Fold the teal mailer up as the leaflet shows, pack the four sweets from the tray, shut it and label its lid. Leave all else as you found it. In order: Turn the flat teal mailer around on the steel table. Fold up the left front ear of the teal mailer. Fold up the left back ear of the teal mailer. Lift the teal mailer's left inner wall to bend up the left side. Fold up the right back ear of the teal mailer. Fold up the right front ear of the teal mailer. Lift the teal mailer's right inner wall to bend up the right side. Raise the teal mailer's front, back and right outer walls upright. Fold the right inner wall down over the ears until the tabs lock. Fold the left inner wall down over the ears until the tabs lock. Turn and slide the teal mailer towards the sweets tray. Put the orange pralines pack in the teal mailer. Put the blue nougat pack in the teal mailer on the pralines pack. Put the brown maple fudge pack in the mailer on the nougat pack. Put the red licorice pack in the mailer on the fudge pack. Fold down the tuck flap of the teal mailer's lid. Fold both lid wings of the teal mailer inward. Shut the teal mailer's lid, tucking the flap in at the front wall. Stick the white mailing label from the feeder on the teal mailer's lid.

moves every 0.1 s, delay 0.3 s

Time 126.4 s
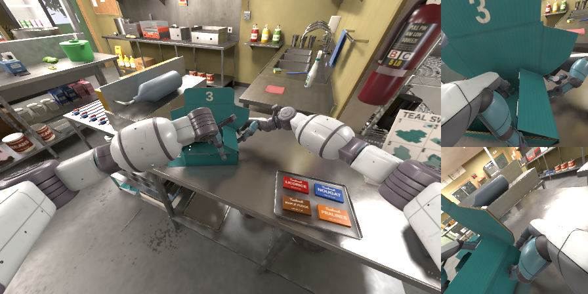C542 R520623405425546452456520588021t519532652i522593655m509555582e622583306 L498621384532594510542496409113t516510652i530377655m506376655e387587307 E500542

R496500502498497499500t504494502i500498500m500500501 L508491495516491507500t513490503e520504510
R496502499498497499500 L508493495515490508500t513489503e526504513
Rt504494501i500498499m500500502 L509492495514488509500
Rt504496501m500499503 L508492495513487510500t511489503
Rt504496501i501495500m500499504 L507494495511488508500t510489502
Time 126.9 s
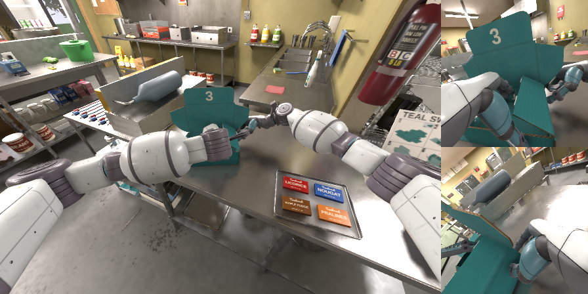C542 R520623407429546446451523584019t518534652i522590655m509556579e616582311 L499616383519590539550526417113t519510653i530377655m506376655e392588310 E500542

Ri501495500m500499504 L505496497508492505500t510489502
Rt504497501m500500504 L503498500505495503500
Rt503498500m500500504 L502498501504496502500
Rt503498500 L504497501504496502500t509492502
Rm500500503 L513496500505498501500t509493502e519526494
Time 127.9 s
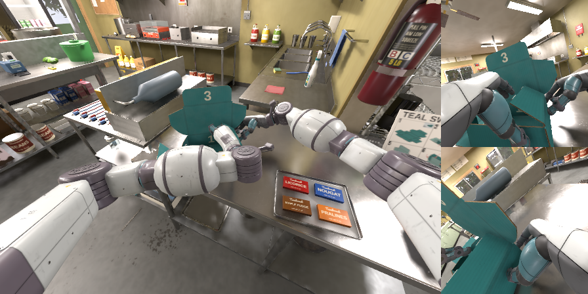C542 R519623407431546444449524583032t519524653i521599655m509554589e614581312 L506611380496580561557552436107t524504654i530377655m506376655e412600313 E500542

L494503501t502496501
Lt501496500
Rm500500501 Lt501495500
L501499501503498502500t501495500e504503499
R499500498499502500500 L504497500507497506500t501496501e511506497
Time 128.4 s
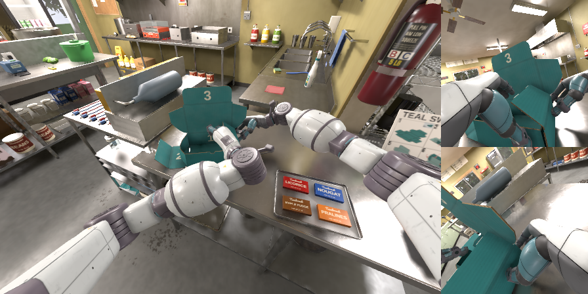C542 R519623407430546445450524583032t521525653i521599655m509554591e615581312 L503611380489577562559555441110t526507654i530377655m506376655e422624297 E500542

R498500497499504500500 L508496500510498509500t501496501e513510494
R499500497500504500500t501500500 L509496500510502509500e507513489
L507497500509506507500e499514485
R498501498500502500500 L505498500508508506500e495514482
L504498501508509505500t506495502e490511484
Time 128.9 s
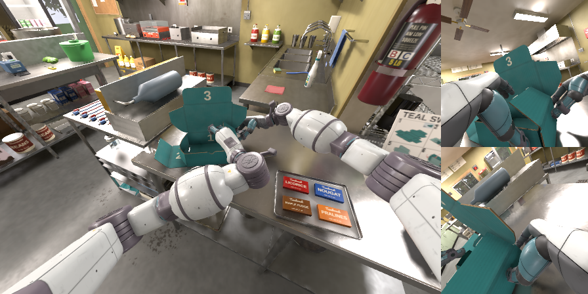C542 R519623407429545446452525584032t520525653i521599655m509554592e616581311 L504610379483572567555563446110t520507653i530377655m506376655e425626296 E500542

R498501498 L504499503506511503500t506495502
R499501498499501500500 L504499504505514501500t507494502
L503499505504516501500
L503499504503516500500t508493502
L503499505502516499500t508492502e469488498
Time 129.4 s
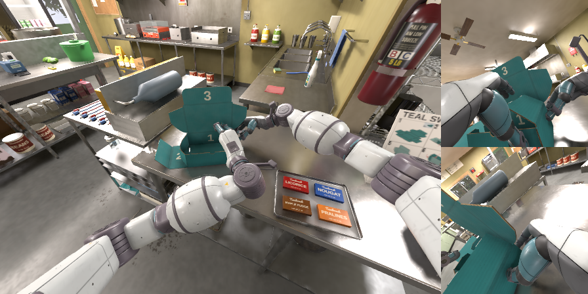C542 R519623407427546449455524586032t520525653i521599655m509554592e618582309 L507609380487563577540574446112t519509653i530377655m506376655e421632289 E500542

L504499505501516499500t508492502e469486499
L504500506501516499500e470485498
R498501498500500500500 L504501506499514498500t508490503e474486499
L502501507496511497500
L502501508493509497500t507489503
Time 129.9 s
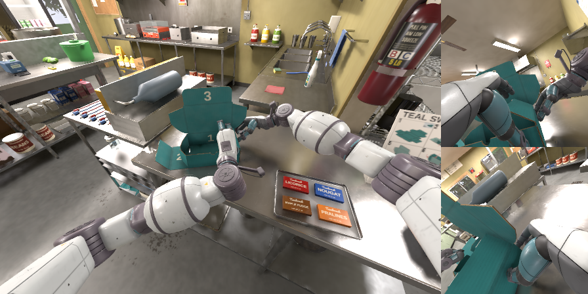C542 R519623407427546449455525586032t519525653i521600655m509554592e618581309 L510608381508562578523575438113t520510653i530377655m506376655e405627287 E500542

L502501509492507497500t506488503
L502502509491505497500
L500503508491502497500t505487503
L499504507490498497500t504487502e504495509
L499504507490497497500t503486502e507496510
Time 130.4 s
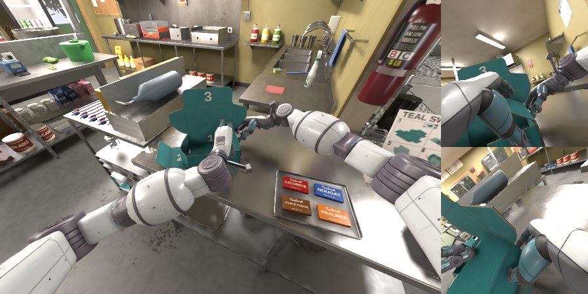C542 R519623407427546449455524586032t518525652i521600655m509554592e618581309 L511610383525569568512567427113t523510653i530377655m506376655e395620288 E500542

Re503498499 L499505508489495497500e510498510
L497507508487492497500t503487502e516500509
L496508507486489496500e520503509
L494508505487487495500t502488502e521506507
L493509504488486494500t502489502e519508504
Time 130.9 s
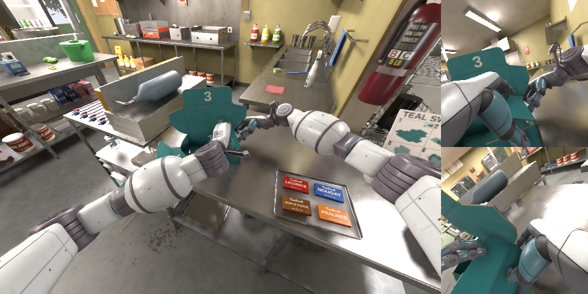C542 R519623407427546449455525586033t518525653i521601655m509554592e618581309 L511612385528580552515550415111t523508653i530377655m506376655e396616293 E500542

L493510504488488493500m500501500e517507502
L494511503487490491500e513507499
L495513503488493490500t502490502e508508497
L496515503488496490500
L497516503489498489500
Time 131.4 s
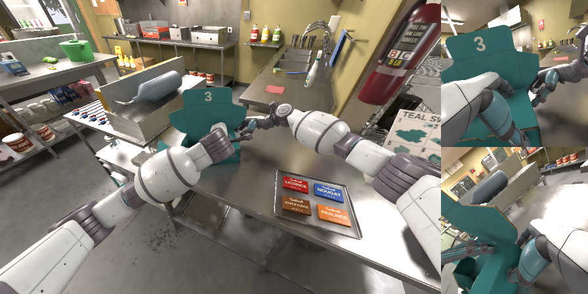C542 R519623407427546449455524586034t518524653i521602655m509554592e618581309 L508617386528589536536525410109t522506653i530377655m506376654e405619296 E500542

L498514502490500488500t501491502
L499516500491502488500t501492502
L501516497492504488500
L502516495492505488500
L503514495494505490500t499494501i500502500
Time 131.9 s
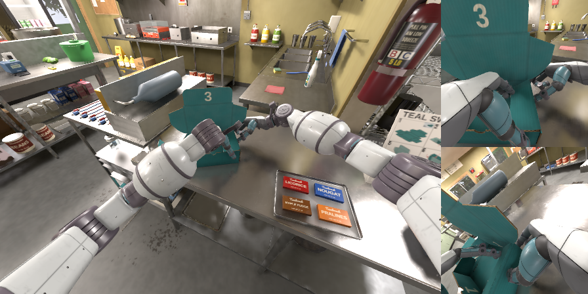C542 R519623407427546449455524586034t518524653i521602655m509554592e618581309 L507623386545588519542498409108t523505654i530376655m506377654e406623292 E500542

L501508498497503494500t498496501
Lt497498500
Lt497499500i500502500
Lt496499500
R506500503t502507500i502488500 Lt497500500m499499501
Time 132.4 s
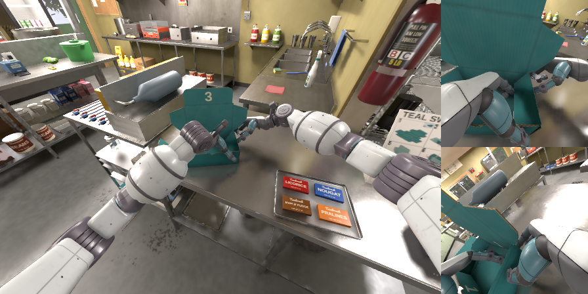C542 R519623407427546449456524586033t520523653i521599654m509554592e619581309 L508627383560580506534481408106t524503655i530376654m507377654e404626287 E500542

R524500511i502487499m500500498 L502505500498501499500t497500500
R539499510502499500500i501489499 L501505500i500501501m498498501
R538497492507498500500t500503499i500492499m500500498e524498483 Lt498499500
R528495471513496500500t500497500i500502501m500500503e539499469 Lt499499500
R519493458517495500500m500500503e545500460 Lt499499500m497497500
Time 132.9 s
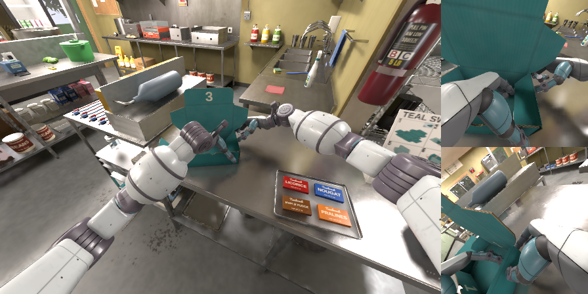C542 R522623408427546449455524586025t521528653i522593655m509554591e619581310 L508627383560579506534481408108t521506654i530377654m507378654e404627287 E500542

R512491459517494500500i500503501e538500464 Li501500500
R504489470515491498500 Lt500499500
R498489483512489495500 Lm497498500
R495489492511487493500 Lt501499500
R494490495510486492500
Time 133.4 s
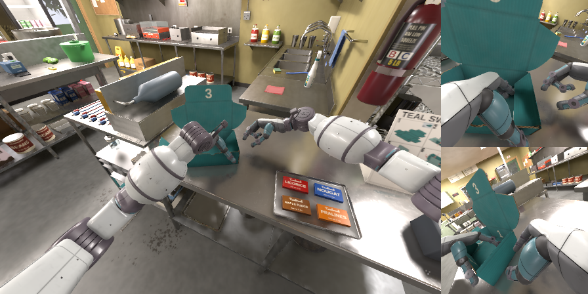C542 R536621395430557456450505586025t521527653i523590655m509554592e636581295 L508627384560579506534482408109t520507653i529377655m507377655e404627287 E500542

R494488497510486491500
R493488497510486491500
R493488497510486491500 Lt501499500
R492489497510486491500 Lt501500501m496497501
R492489498510487491500e493484513
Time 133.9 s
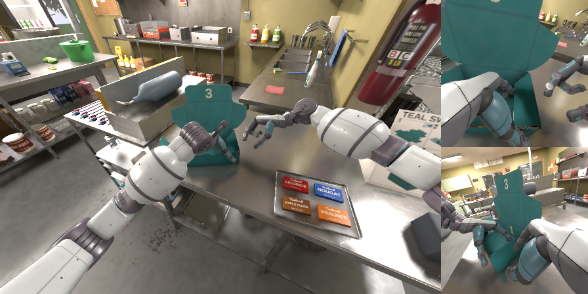C542 R535615389448574457432495573025t521527653i522590655m509554592e637576296 L508627383560579506534482408109t521507653i530377655m506377654e404627287 E500542

R491490498510487491500e492484513
R491491499510486491500e491486512 Lt501497501
R490493499511486492500e491489511 Lt501496501
R490495499512486496500
R490495499512486499500 Lm496497499
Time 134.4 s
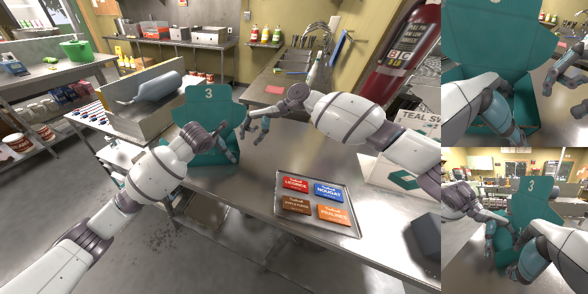C542 R532610387471588462416495553025t521527653i522590655m509554592e633569303 L508627383561579506533482408112t521510653i530377655m506377655e404627287 E500542

R490496500512486500500 Lt501497500
R489497500513486500500 Li501500500
R488498501513486500500
R488499501513486500500
R489500500512486501500
